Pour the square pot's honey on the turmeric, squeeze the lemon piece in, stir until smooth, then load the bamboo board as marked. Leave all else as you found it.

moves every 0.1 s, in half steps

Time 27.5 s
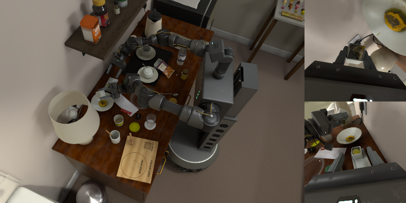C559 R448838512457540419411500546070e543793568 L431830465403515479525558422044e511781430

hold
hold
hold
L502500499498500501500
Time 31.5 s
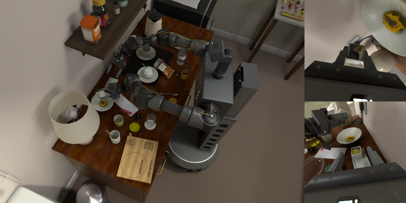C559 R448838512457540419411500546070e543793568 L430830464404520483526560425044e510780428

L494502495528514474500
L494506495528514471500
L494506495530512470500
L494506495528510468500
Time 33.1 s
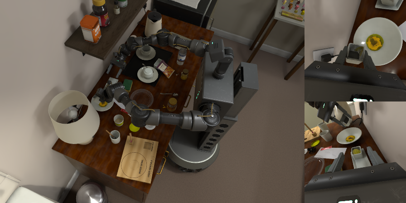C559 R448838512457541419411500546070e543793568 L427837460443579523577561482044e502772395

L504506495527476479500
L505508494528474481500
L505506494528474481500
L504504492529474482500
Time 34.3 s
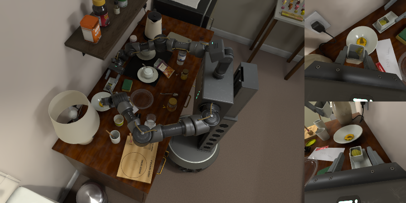C559 R444847504458540419411500545070e539798558 L445824448449576540584533543044e505776367

R488532474 L577428433513492497500
R488530474 L573436421513492497500
R488530474 L566448409513490497500
R488528474500498500500 L560458401513490497500
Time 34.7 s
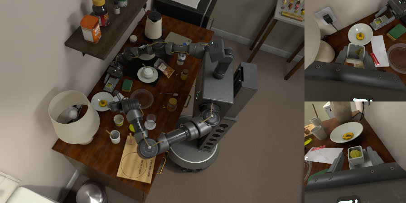C559 R442853499459540418411500545070e536801550 L458813433447573544581528551044e512772348

R489528479 L553468391513490497500
R491520482500498500463 L546478386513490497500
R494512489 L540488381513490497500
L534496380514492499500
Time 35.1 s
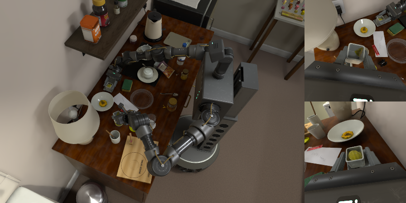C559 R441856496460540418410500544052e533803539 L466809411445570546578522559044e525773327

R500496500 L527504378514490499500
R501488502 L520514379514490499500
R501474502 L508530383516488498500
R500462500 L496548390516488498500
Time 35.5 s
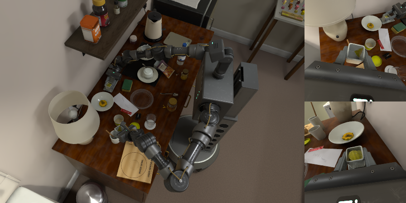C559 R441853496460540418410500544044e534802541 L469813388443566549574515566044e546777310

R500448497501502502500 L476568407516488498500
R500438493502502503500 L463582425516488498500
R501426484503504508500 L450596448516488498500
R501424472503504510500 L443600466514490499500
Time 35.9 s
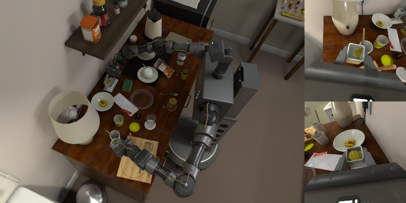C559 R441842494457541420411497546044e535796551 L462829375440561552569506572044e556781305

R500420454504506515500 L439604476513490500500e471534518
R499430440505508516500 L441598480512490499500e470536520
R503448425506510518500 L455580484508492501500
R503468415507510520500 L473564491504494499500
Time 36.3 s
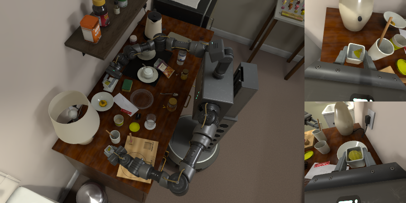C559 R441830482448539424415486551044e537793557 L452846371437558552565501576044e551788308

R504494411506510518500 L486546498503498500500
R503512415506510518500 L490538500
R502530428505510516500 L494536499
R501534439505508516500 L498536501
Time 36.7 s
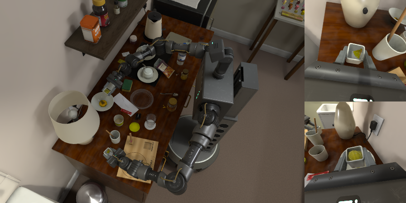C559 R441833467439535429421474555044e536798551 L450854370437558553564500576044e549792310

R502534453504506512500 L501532502
R502528466503504508500 L501526502
R501522479502504506500 L500516500500498500500
R501514489
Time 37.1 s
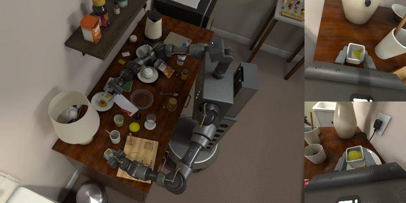C559 R441838460435533432424469557044e535803546 L450858371437557552564500577044e548794311

hold
R502502499
hold
hold
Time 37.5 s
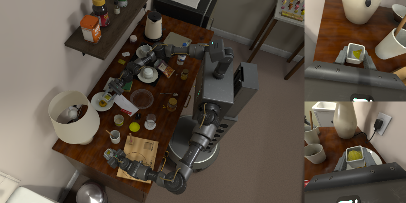C559 R441838460435533432424468557044e536804546 L450858371437557552564500577044e548795311

hold
hold
hold
L501502502500500500516
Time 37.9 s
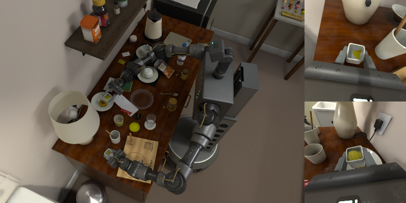C559 R441838460435533432424468557044e536804546 L450858371437557552564500577044e548795311

hold
hold
hold
hold
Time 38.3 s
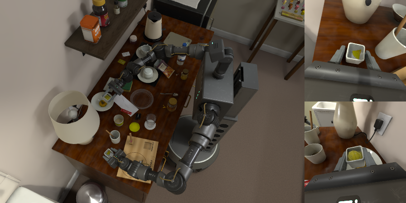C559 R441838460435533432424468557044e536804546 L450859371437557552564500577060e548795311

hold
hold
L500498500
hold
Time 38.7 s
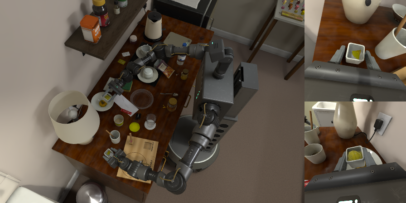C559 R441838460435533432424468557044e536804546 L450858371437557552564500577060e548795311

hold
hold
L505488496
L508474494
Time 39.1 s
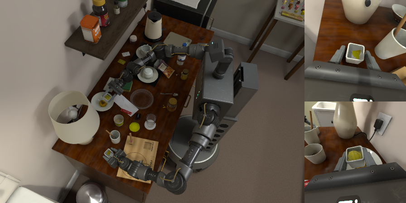C559 R441838460435533432424468557044e536804546 L451857371437557552564500577060e548794311

L514452489
L519438488502500499500
L518424497502494493500
L510416510506486488500
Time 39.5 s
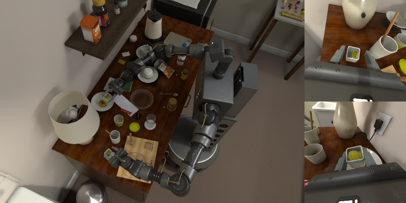C559 R441838460435533432424468557044e536804546 L454845369437558551562498579060e552789307

L504410528507478482500
L498406540509472478500
L497404545510470477500
L495406546512470476500e449468529
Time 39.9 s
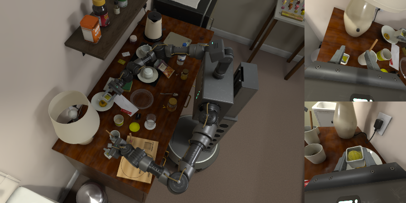C559 R441838460435533432424468557044e536804546 L453828376437564544546485588060e548784309

L495410546510470474500e440464536
L496412551510470474500e431456545
L497422555509470475500
L496428561509470475460
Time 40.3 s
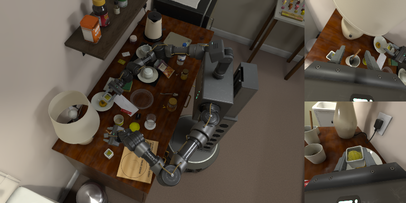C559 R441838460435533432424468557044e536804546 L453812386440571536524473593060e537776316

L496440566510468474460
L496448571510468474460e432436575
L495458579510468474466e438424580
L496466586510470474500e446416584
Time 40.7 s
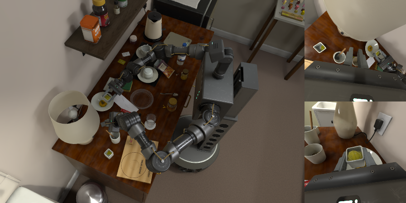C559 R441838460435533432424468557044e536804546 L452802400446579530500464593009e524765330

L496478594510470474500e453418589
L494490598509470475500e459420595
L494500600510468477500e464424601
L494508600510468477500e469432607
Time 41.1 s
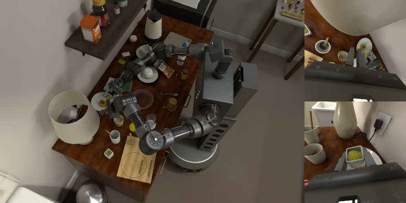C559 R441838460435533432424468557044e536804546 L450801418453585525475460588009e515750348

L496516599512468476500e472450608
L496526599510470474500e473468609
L496534596512470476500e475484608
L496540594510470477500
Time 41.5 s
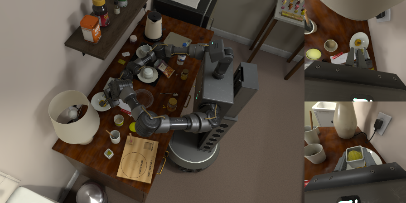C559 R441838460435533432424468557044e536804546 L449806437463590522451460578009e510743369

L497546591510470477500
R500498500 L497550588512470476500
L496556584510470477500
L497554575510474480500
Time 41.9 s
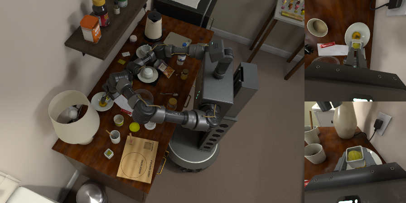C559 R441838460435533432424468557044e536804546 L449816453473594522431465564009e506748388

L498544557508480484500
L500528536504486489500
L501514517
L502504506502498499500
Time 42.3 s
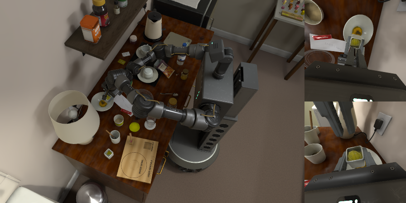C559 R441838460435533432424468557044e536804546 L448821460477595522424468557009e505753399

hold
hold
hold
hold
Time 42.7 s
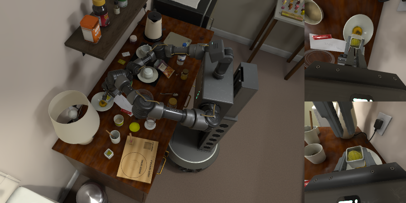C559 R441838460435533432424468557044e536804546 L449821460477595523424468557009e505753398

hold
hold
hold
hold
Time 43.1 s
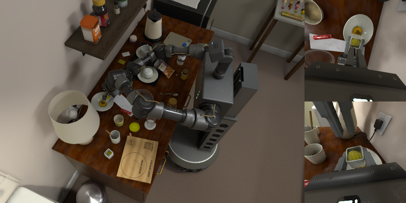C559 R441838460435533432424468557044e536804546 L449821460477595523424468557009e505753398

L497510502
L494522505498502501500
L489540509
L485548509
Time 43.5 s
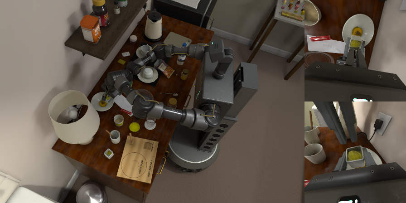C559 R441838460435533432424468557044e536804546 L447826461477595523425468558009e505755400

L486550508
L488544507
L489534506
L492528503
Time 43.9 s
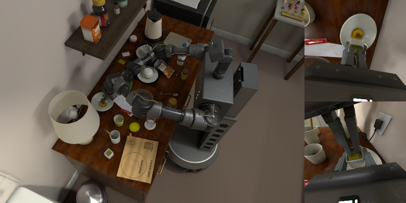C559 R441838460435533432424468557044e536804546 L445834462477595523425468558009e504761403

L494520505
L495516504
L497512502
L497512500
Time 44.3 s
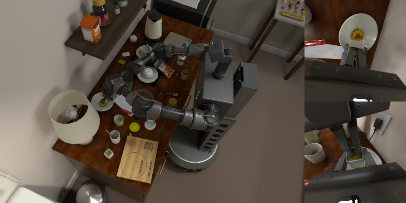C559 R441839460435534432424468557044e536804546 L444837463477595523425468558009e504763405

L497512502
L497510502
L500506503500500500497
hold
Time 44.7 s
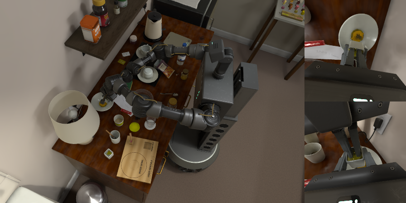C559 R441839461435534432424468557044e536804546 L443838463477595522425468558009e504764406

hold
L498504501
L498504501501500502504
hold
